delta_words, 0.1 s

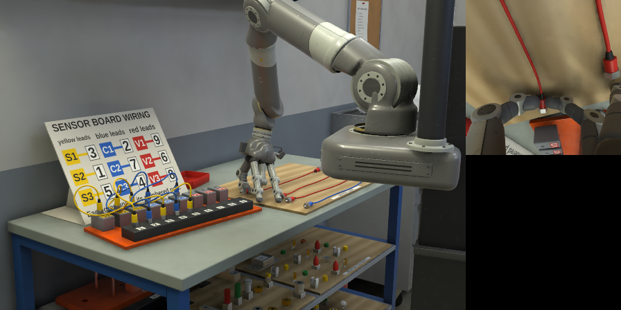R 53 491 1824, -21 97 -15, 48 -3 -87, 7, tips 0 -18 156, 30 122 159, 0 12 159, -30 112 168. Base. Camera 506, 0 20 98, 100 -1 0

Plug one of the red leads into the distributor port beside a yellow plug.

R left 1 up 13 tipaway 0 close 7t500508497i500492506m500488494r500495503 B500500500
